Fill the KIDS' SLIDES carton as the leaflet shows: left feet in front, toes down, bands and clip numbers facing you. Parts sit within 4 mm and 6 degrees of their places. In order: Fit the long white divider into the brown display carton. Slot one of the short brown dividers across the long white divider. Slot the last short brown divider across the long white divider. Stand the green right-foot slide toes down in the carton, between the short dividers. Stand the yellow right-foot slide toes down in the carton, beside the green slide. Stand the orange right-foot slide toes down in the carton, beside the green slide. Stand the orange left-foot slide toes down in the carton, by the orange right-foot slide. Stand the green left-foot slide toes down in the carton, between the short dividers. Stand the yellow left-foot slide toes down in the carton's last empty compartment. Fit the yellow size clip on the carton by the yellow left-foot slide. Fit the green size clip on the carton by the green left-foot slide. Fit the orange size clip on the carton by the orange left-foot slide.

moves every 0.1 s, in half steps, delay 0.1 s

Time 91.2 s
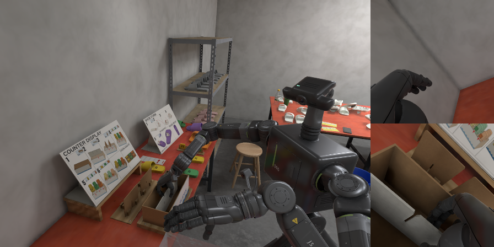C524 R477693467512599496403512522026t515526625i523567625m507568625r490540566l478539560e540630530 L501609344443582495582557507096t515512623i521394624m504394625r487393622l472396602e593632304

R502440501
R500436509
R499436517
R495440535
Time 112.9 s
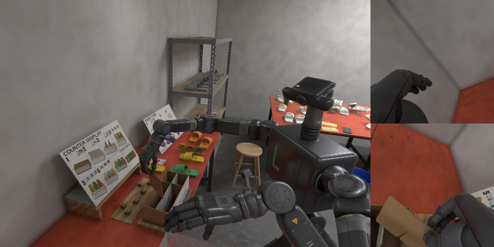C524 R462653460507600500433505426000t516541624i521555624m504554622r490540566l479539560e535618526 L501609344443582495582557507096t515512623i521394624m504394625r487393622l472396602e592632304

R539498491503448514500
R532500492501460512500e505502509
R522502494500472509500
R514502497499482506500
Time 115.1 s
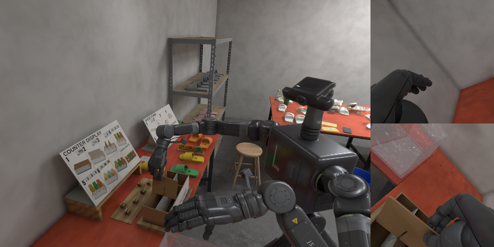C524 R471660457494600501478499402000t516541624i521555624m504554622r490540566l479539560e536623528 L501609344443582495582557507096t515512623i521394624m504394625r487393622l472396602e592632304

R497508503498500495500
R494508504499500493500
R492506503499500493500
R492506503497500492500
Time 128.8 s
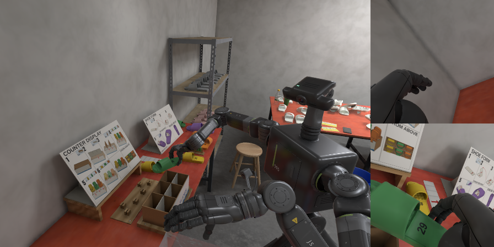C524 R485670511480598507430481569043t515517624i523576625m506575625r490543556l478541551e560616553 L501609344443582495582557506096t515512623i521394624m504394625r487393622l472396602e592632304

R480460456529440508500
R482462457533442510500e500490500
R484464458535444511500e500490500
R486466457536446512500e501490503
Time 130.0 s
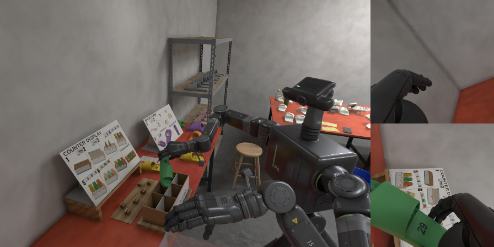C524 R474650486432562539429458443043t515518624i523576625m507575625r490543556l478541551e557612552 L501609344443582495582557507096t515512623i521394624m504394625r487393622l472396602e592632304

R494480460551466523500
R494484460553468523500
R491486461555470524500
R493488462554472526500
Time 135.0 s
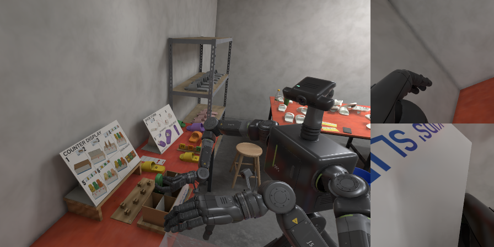C524 R469677470406502534466503406049t515514624i523578625m507577625r490538558l478542551e544627537 L501609344443582495582557507096t515512623i521394624m504394625r487393622l472396602e592632304

Rt500499500i500502500m500502500
Rt500493500i500508500m500508500r500501503l501498502
Rt500487501i500516500m500515500r500500503l500499503
Rt500487500m500514500r500502506l501498505
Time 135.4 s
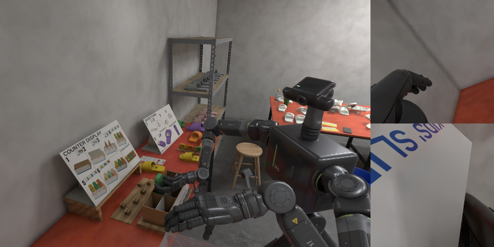C524 R469677470406502534466503406064t515507624i523587626m507585625r490539560l478541553e544628537 L501609344443582495582557507096t515512623i521394624m504394625r487393622l472396602e592632304

Rt500493500i501506500m500507500r500501504l500499503
Rt500499500i501499500r500501503
Rr500500502l500500502
R503496499
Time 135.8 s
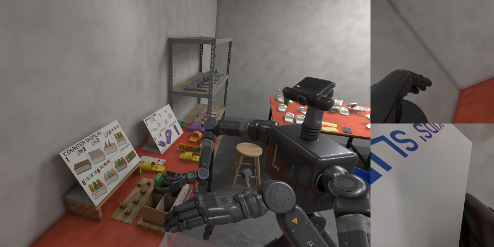C524 R469677470406502534466503406077t514501624i524593626m507593625r490539565l478540556e544628537 L501609344443582495582557507096t515512623i521394624m504394625r487393622l472396602e592632304

R508496497r500501501
R518494493l500500502
R531492490
R540486489498502499500
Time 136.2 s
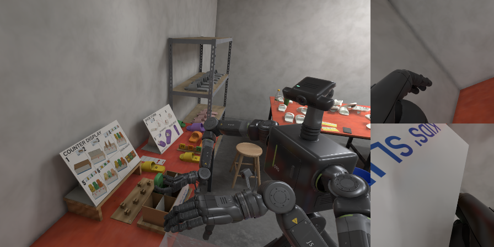C524 R472676469406502534466503406076t514501624i524592626m507593625r490540566l478540559e544628537 L501609344443582495582557507096t515512623i521394624m504394625r487393622l472396602e592632304

R544480493492506499500l501499501e504496506
R540472502480510496500
R529462513468516493500
R514456528456522490500
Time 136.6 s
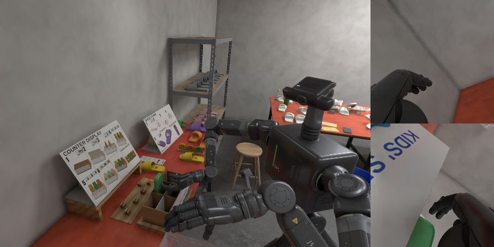C524 R480671469409510539460492409076t515501624i524592626m507593625r490540566l479539560e546627539 L501609344443582495582557507096t515512623i521394624m504394625r487393622l472396602e592632304

R501454542447528487500
R492458553443534486500e518484523
R487464560444536488500e516486518
R482474562446540489500e512486516
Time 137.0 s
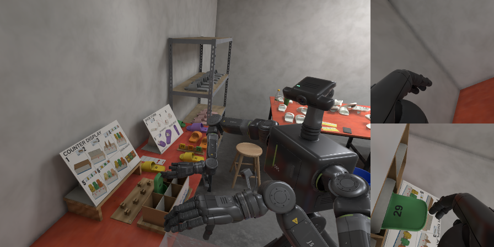C524 R479664480421536550439464429076t515501624i524592626m507593625r490540566l479539560e550624544 L501609344443582495582557507096t515512623i521394624m504394625r487393622l472396602e592632304

R480488565448544488500
R476498570451548487500
R475508572455550489500
R473516571456550490500
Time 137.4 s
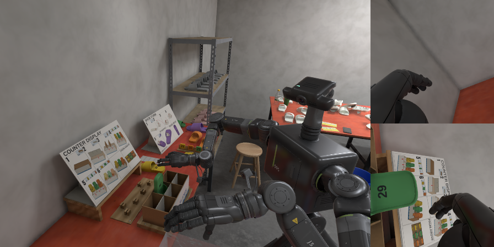C524 R475664494443561555418452468076t515501624i524592626m507593625r490540566l479539560e552624546 L501609344443582495582557507096t515512623i521394624m504394625r487393622l472396602e592632304

R471522570458552492500
R471524570461556494500
R474528569462558497500e485506485
R474530569463558499500
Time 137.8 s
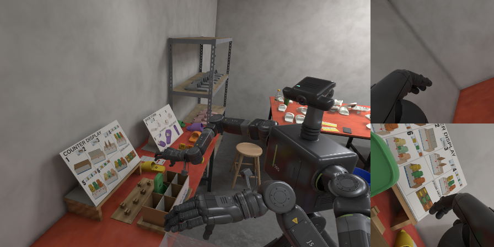C524 R470671509468579552413453517076t515501624i524592626m507593625r490540566l479539560e550626544 L501609344443582495582557507096t515512623i521394624m504394625r487393622l472396602e592632304

R475532568465558500500
R476534566464558502500
R476534564467560505500
R479534563468560508500
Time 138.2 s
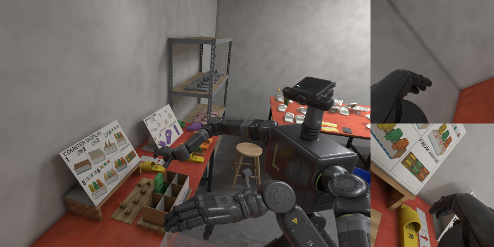C524 R465679522486591540431462562076t515501624i524592626m507593625r490540566l479539560e547629540 L501609344443582495582557507096t515512623i521394624m504394625r487393622l472396602e592632304

R481536559469560510500e481514474
R482536560468560512500
R484534556470558513500
R487536555471560516500
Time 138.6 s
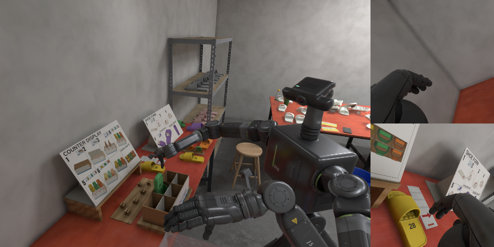C524 R461687534492597523466476591076t515501624i524592626m507593625r490540566l479539560e544632535 L501609344443582495582557507096t515512623i521394624m504394625r487393622l472396602e592632304

R489536554474560519500
R491534551476558520500
R492530547479554519500
R495526537481546518500
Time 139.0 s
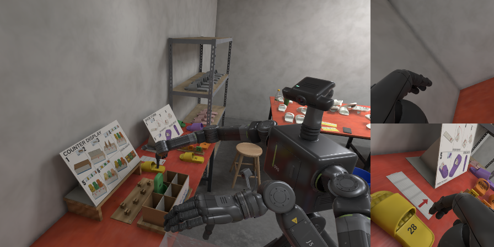C524 R458695544486599509510493599076t515501624i524592626m507593625r490540566l479539560e540636528 L501609344443582495582557507096t515512623i521394624m504394625r487393622l472396602e592632304

R497518527487534514500
R501510518492522509500
hold
hold
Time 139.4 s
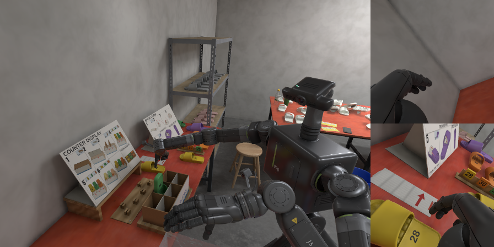C524 R458698548480598505527501596076t515501624i524592626m507593625r490540566l479539560e538637525 L501609344443582495582557507096t515512623i521394624m504394625r487393622l472396602e592632304

hold
hold
R502514501
R502530501502500501500
R503544499
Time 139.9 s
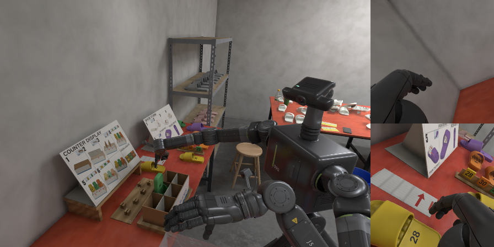C524 R458700548480598505527501596076t515501624i524592626m507593625r490540566l479539560e538638524 L501609344443582495582557507096t515512623i521394624m504394625r487393622l472396602e592632304

R503548499
R504542500
R503528499
R503512499
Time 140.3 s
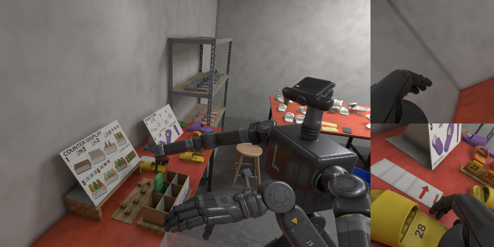C524 R458709548480598506527500596076t515501624i524592626m507593625r490540566l479539560e537642519 L501609344443582495582557507096t515512623i521394624m504394625r487393622l472396602e592632304

hold
hold
hold
R502498501t500504500i500496500m500495500
hold
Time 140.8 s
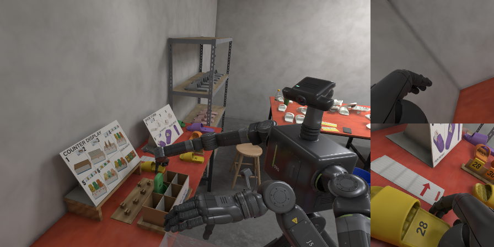C524 R458711548480598506527500596075t515502625i524592626m507592625r490540566l479539560e537642519 L501609344443582495582557506096t515512623i521394624m504394625r487393622l472396602e592632304

Rt500504500i500496500m500495500
Rt500504500i500496500m500495500
Rt500504500i500496500m500495500
Rt500504500i500496500m500495500
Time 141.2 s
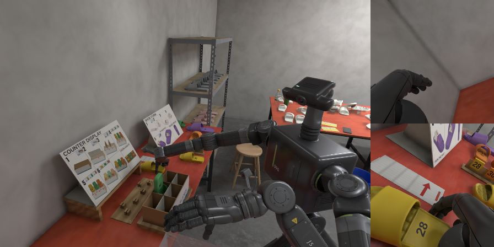C524 R458711548480598506527500596064t515506624i524587626m507585625r490540566l479539560e537642519 L501609344443582495582557507096t515512623i521394624m504394625r487393622l472396602e592632304

Rt500499500i499500500m500499500
Rt501510500i499496500m500496499r500500499l500500499
Rt501522498i499491499m500491498r500500497l500500497
Rt502531496i499486499m499486497
R502490501t502528496i499486499r500500497l501500497
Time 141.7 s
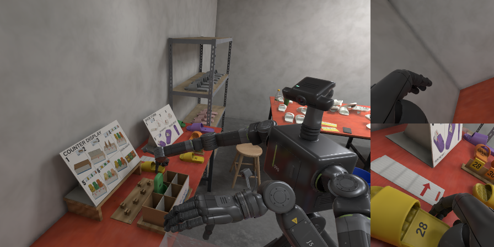C524 R458711548480598506527500596058t515510625i523584625m507583625r490540563l479539557e537642519 L501609344443582495582557507096t515512623i521394624m504394625r487393622l472396602e592632304

R502478501t502529495i499483499m499483497r500500497l501501497
R504460500e506482527
R511442500500498500500r500500497l500500498e511474544
R520426500501496498500t501527495m500487497r500500497l500500498
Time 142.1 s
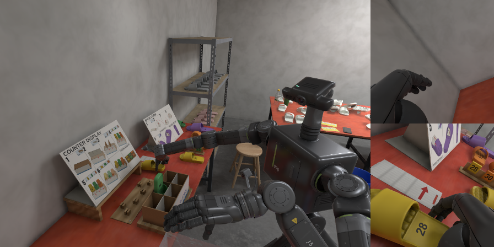C524 R458704548480598506526500596050t515514624i523580626m506578625r491540560l479540554e539639524 L501609344443582495582557507096t515512623i521394624m504394625r487393622l472396602e592632304

R529412499501492498500
R534400493501486498500
R540392489504478500500r499501498l500501498
R538392477509468500500t502528493i499483497m500483496
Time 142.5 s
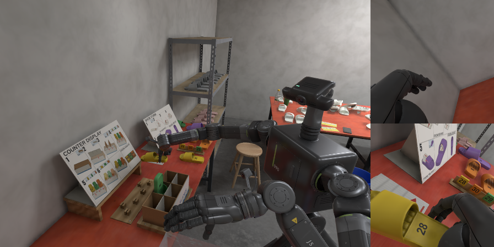C524 R465685547480598506517498598046t514517624i523579626m506577625r490540558l479540553e547632538 L501609344443582495582557506096t515512623i521394624m504394625r487393622l472396602e593632304

R534392467513458501500
R525400454515450500500e533460543
R518408440520444500500t503528493r500502499l500501499e529460534
R511420431524440500500e517472521
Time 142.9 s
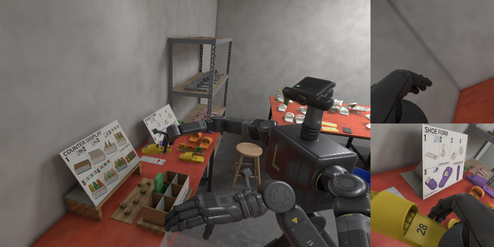C524 R470664538477597509484487598043t514518624i523576625m507575625r490541556l478541551e554624548 L501609344443582495582557506096t515512623i521394624m504394625r487393622l472396602e592632304

R503428423527438499500e509480510
R498438420529438499500
R493444416531438498500
R492452414534440497500
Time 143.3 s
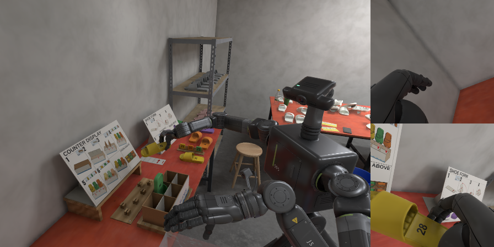C524 R469651522472594518444468577042t514518624i523576625m507575625r490543556l478542550e555621549 L501609344443582495582557507096t515512623i521394624m504394625r487393622l472396602e593632304

R491460411534440497500
R490464413536442498500
R492470414538442499500
R492474414540444498500e480488485
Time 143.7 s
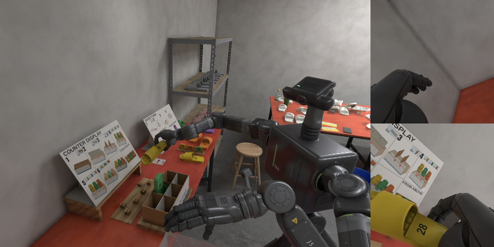C524 R467644505464589529419455537042t514518624i523576625m507575625r490543556l478542550e551620546 L501609344443582495582557507096t515512623i521394624m504394625r487393622l472396602e593632304

R494476414542446499500
R496480415541446501500
R497486418543448501500
R498490420545450502500
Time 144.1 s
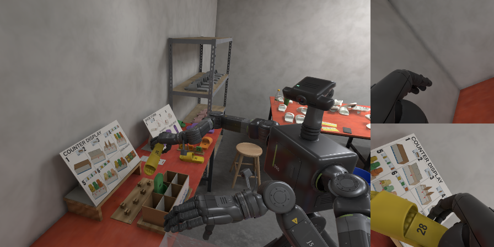C524 R465640488451578539413451489042t514518624i523576625m507575625r490543556l478542550e547618542 L501609344443582495582557507096t515512623i521394624m504394625r487393622l472396602e592632304

R500492421547450503500
R501496422549450504500e482488481
R503502425550452506500e482488481
R501506428551456509500e481492479
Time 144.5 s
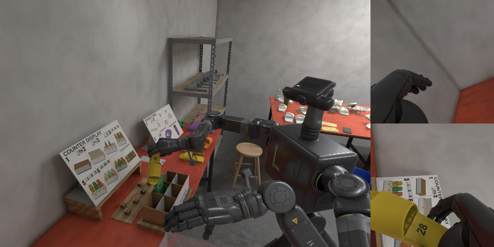C524 R464639472435562544426461445042t514518624i523576625m507575625r490543556l478542550e543616538 L501609344443582495582557507096t515512623i521394624m504394625r487393622l472396602e593632304

R500512430550456511500e481492479
R499514432551456514500e482494477
R501518433553458514500
R501518439548462515500
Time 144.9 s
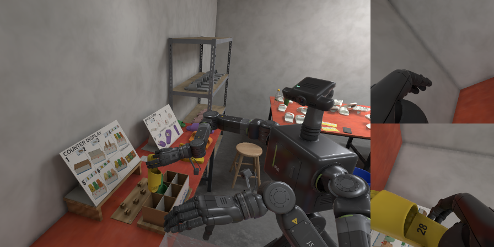C524 R463641457417539540451483415042t515518624i523576625m507575625r490543556l478542550e538615533 L501609344443582495582557507096t515512623i521394624m504394625r487393622l472396602e592632304

R500520450541468516500
R499520462531476514500
R500518476522484510500
R501510487511490505500
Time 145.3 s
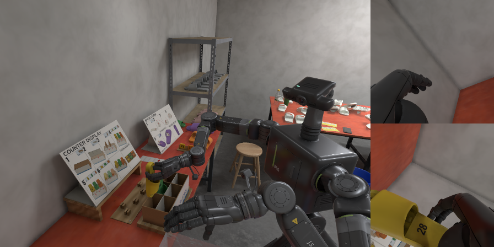C524 R462645448408522532467501405042t515518624i523576625m507575625r490543556l478542550e536616529 L501609344443582495582557507096t515512623i521394624m504394625r487393622l472396602e592632304

hold
R502498501
R501498503500500500500t503527493m499487497
hold
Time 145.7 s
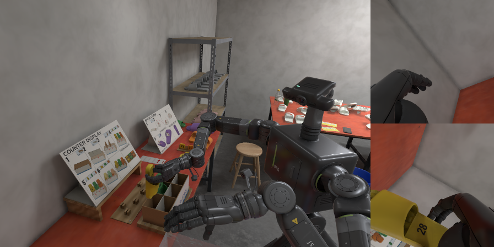C524 R462646447407521530470502405042t515518624i523576625m507575625r490543556l478542550e536616529 L501609344443582495582557507096t515512623i521394624m504394625r487393622l472396602e592632304

Rr500497501
hold
Rr500497502
Rr500497502
hold
Rt502527493
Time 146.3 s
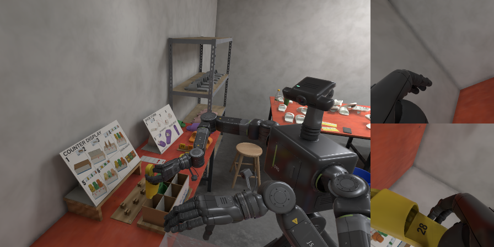C524 R462646447407521530470502405042t515518624i523576625m506574625r490537559l478542550e536616529 L501609344443582495582557507096t515512623i521394624m504394625r487393622l472396602e592632304

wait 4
R502508501500502500500
R502520501
R502536501500502500500
R501548503e498522490
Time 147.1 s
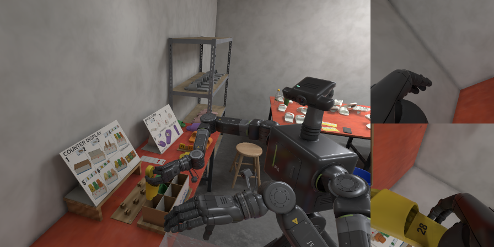C524 R462650447407521531469502405042t515518624i523576625m506574625r490537559l478542550e536619528 L501609344443582495582557507096t515512623i521394624m504394625r487393622l472396602e592632304

R501560503502502501500e497526488
R502570501
R503574499
R502572501
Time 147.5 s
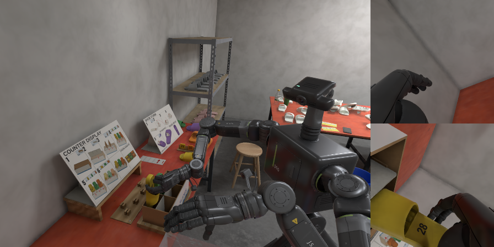C524 R461664447408521532468503405042t515518624i523576625m506574625r490537559l478542550e535626526 L501609344443582495582557507096t515512623i521394624m504394625r487393622l472396602e592632304

R500566500
R499556502e501528487
R501540503e501518492
R501526503e501512494
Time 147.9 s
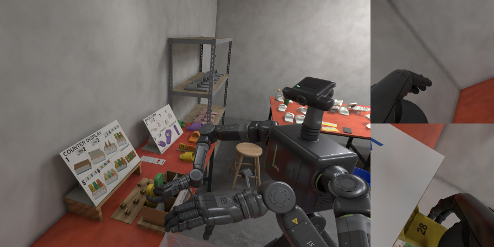C524 R461676447408520532468503405042t515518624i523576625m506574625r490537559l478542550e536632523 L501609344443582495582557507096t515512623i521394624m504394625r487393622l472396602e592632304

R502514501
R500506500
hold
hold
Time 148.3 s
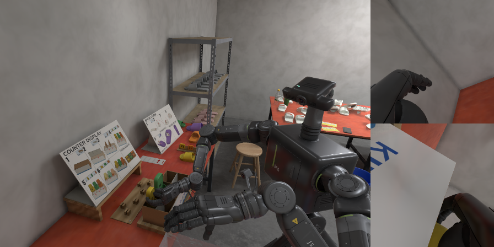C524 R461678447408521532468503405042t514518624i523576625m506575625r490537559l478542550e536634522 L501609344443582495582557507096t515512623i521394624m504394625r487393622l472396602e592632304

hold
Rt501514498i499493499m500493499
Rt501500500i501500500m500499500
Rt500499500i500501500m500501500
Rt500499500i500502500m500502500
Rt500499500i500502500m500502500
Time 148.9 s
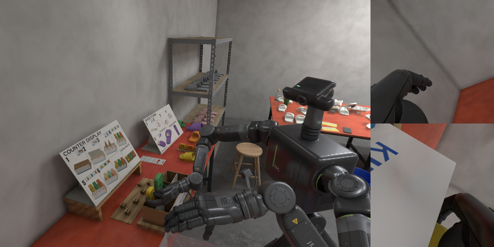C524 R461678447408521532468503405048t514514624i523578625m506577626r490537559l478542550e536634522 L501609344443582495582557507096t515512623i521394624m504394625r487393622l472396602e592632304

Ri500502500m500502500
Rt501493500i500508500m500508500r500501503l500499503
Rt501487499i500515499m500515499
Rt501486499m500514499r500502505l501498506
Rt500492500i500506500m500508500r500501504l500499503
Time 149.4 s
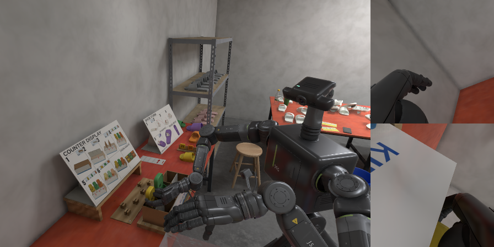C524 R461679447408521532468503405068t515505624i523590625m506588625r490538561l478541553e536634522 L501609344443582495582557507096t515512623i521394624m504394625r487393622l472396602e592632304

Rt500498500m500502500r500501503
Rl500500502
R504496502r500501501
R509494500r500501501
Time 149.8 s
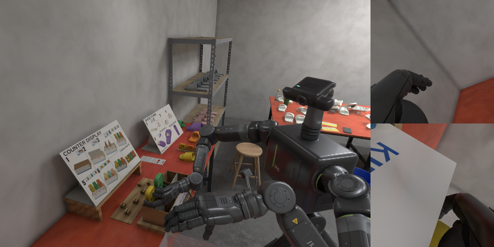C524 R461679447408521532468503405077t515501624i523592625m506593625r490539565l478540557e536634523 L501609344443582495582557507096t515512623i521394624m504394625r487393622l472396602e592632304

R517492496r500501501l500500502
R527486492
R539482491500502500500
R548476495502508501500
